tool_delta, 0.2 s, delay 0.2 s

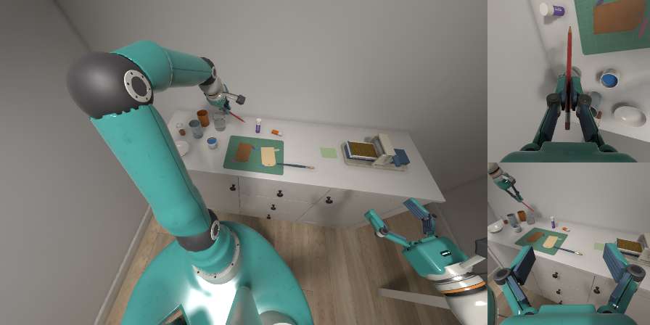R 343 379 125, -24 14 96, 97 -2 24, 96. L -73 453 565, 18 89 42, -38 46 -80, 6. Camera 691, 0 84 55, 100 0 0

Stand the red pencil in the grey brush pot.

L433507486482474518494
